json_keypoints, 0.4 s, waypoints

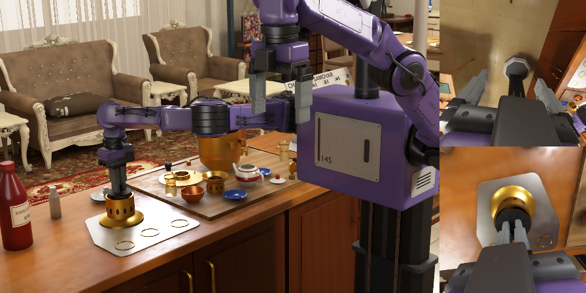R 434 -576 1040, 0 0 -100, -100 -3 0, 12. L 560 170 1409, 0 0 -100, 0 -100 0, 94. Base. Camera 1373 908 1684, -64 -71 -29, -73 68 -3
{"right": {"points": [433.5, -576.4, 1159.9, 449.7, -575.8, 1040.0, 417.9, -576.8, 1039.9]}, "left": {"points": [560.3, 169.6, 1529.4, 560.5, 112.8, 1409.3, 560.5, 226.8, 1409.4]}, "base": [0.0, 0.0, 0.000]}

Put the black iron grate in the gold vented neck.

{"right": {"points": [433.3, -576.3, 1147.8, 443.8, -576.0, 1027.9, 423.7, -576.5, 1027.8]}, "left": {"points": [559.7, 169.6, 1529.2, 559.9, 112.8, 1409.1, 559.9, 226.8, 1409.2]}, "base": [-0.8, 0.0, -0.001]}
